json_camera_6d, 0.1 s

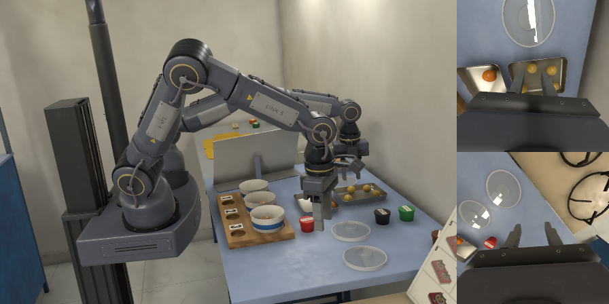R 224 160 1046, 12 95 30, -50 31 -81, 49. L 412 79 1489, 12 95 29, 99 -9 -11, 34. Base. Camera 1472, -11 -95 -29
{"right": {"position": [0.224, 0.160, 1.046], "rotation": [0.860, 0.050, -0.507, -0.495, 0.314, -0.810], "gripper": 0.049}, "left": {"position": [0.412, 0.079, 1.489], "rotation": [0.080, -0.302, 0.950, 0.990, -0.086, -0.111], "gripper": 0.034}, "base": [0.000, 0.000, 0.000]}

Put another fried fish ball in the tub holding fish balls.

{"right": {"position": [0.224, 0.160, 1.046], "rotation": [0.860, 0.050, -0.507, -0.496, 0.314, -0.810], "gripper": 0.049}, "left": {"position": [0.412, 0.080, 1.488], "rotation": [0.084, -0.303, 0.949, 0.989, -0.089, -0.116], "gripper": 0.035}, "base": [0.000, 0.000, 0.000]}
